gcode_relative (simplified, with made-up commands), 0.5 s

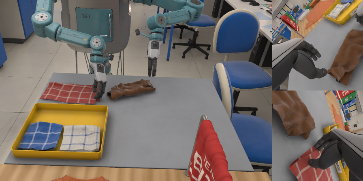R 548 59 17, 13 -28 -95, 92 40 0, 39, tips 15 20 124, 21 74 125, 4 74 125. L 485 306 113, 3 0 -100, -100 -1 -3, 40, tips 15 -19 124, 21 -74 126, 4 -74 126. Base. Camera 1495 224 685, -83 2 -56, -1 100 5

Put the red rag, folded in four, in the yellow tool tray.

T1 G91 G1 X-10.1 Y2.3 Z-0.5 A0.0 B0.1 C-9.0 S59.5
T1 M100 (thumb) 0.0 -3.8 0.0
T1 M100 (index) -0.1 9.3 -0.5
T1 M100 (middle) 0.0 4.5 0.1
T2 G91 G1 X0.0 Y0.0 Z0.0 A0.0 B0.0 C0.0 S39.6
